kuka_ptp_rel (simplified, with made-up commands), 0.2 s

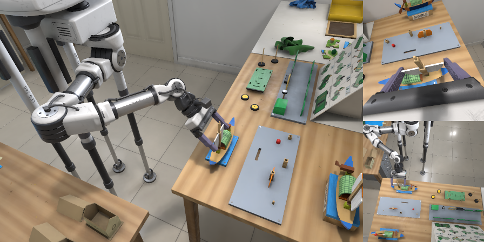R joints 83 91 -96 139 43 -64 -110, 706 -82 119, 72 -3 -69, -4 -100 0, 100. Torso joints 622. Base. Camera 874 -643 744, -35 64 -68, 91 41 -8

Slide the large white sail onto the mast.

PTP_REL {A1 0.04, A2 0.01, A3 0.03, A4 0.05, A5 0.01, A6 -0.01, A7 0.01}
GRIP(102.2)
